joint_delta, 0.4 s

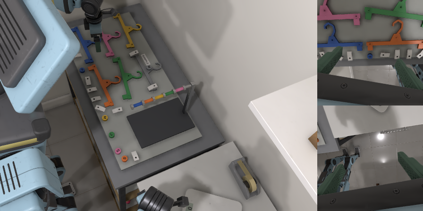R joints 22 99 -5 126 101 -84 30, 326 -422 1063, 2 5 -100, 8 -100 -5, 110. L joints 98 68 -87 108 86 -87 24, 437 379 987, 1 0 -100, -26 -97 -1, 110. Torso joints 487. Base. Camera 188 -583 2072, 28 43 -86, 90 -42 8

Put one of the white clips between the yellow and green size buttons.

R584402435510461442513500 L506503503504501496501500 T497 B500500500
